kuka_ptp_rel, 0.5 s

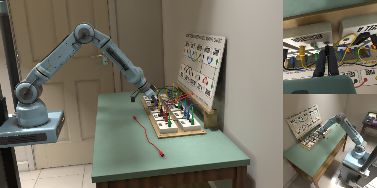R joints 0 43 2 98 23 4 -29, 707 18 867, 57 6 -82, -9 100 1, 11. Torso joints 473. Base. Camera 468 -1476 1304, 10 96 -25, 99 -12 -6

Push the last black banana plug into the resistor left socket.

PTP_REL {A1 1.17, A2 2.22, A3 1.60, A4 -0.02, A5 0.22, A6 -2.61, A7 0.26}
GRIP(0.0)
